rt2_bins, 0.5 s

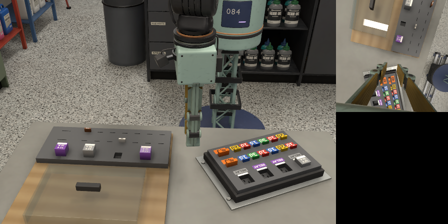R 986 -186 117, 0 1 -100, -99 -10 0, 40. Base. Camera 1729 -199 659, -84 -5 -55, -6 100 0

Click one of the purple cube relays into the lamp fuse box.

0 125 46 112 127 129 109 197 128 128 128
